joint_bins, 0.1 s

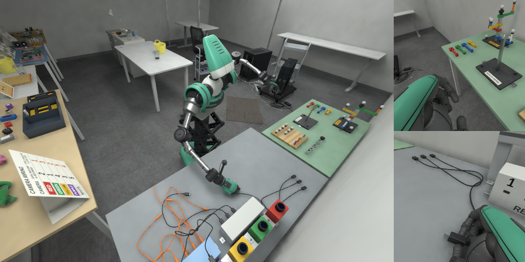R joints 27 56 -10 66 95 -59 -17, 548 -450 777, -1 50 -86, 100 1 -1, 5, tips 18 31 106, 18 59 108, 6 43 74, -10 40 66, -21 39 60. L joints 60 117 -55 131 -121 54 -69, 440 470 990, 44 -20 -88, -42 -91 0, 14, tips 17 -27 107, 17 -68 108, 6 -43 74, -10 -40 66, -21 -39 59. Torso joints 214. Base. Camera 678 -1036 1748, -44 59 -68, 79 61 2

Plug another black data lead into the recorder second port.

128 128 128 128 128 128 128 0 128 130 128 129 126 128 128 128 128 128 128 128 128 128 128 128 128 128 128 128 128 128 36 128 128 128 128 128 128 128 128 128 128 128 128 128 128 128 128 128 128 128
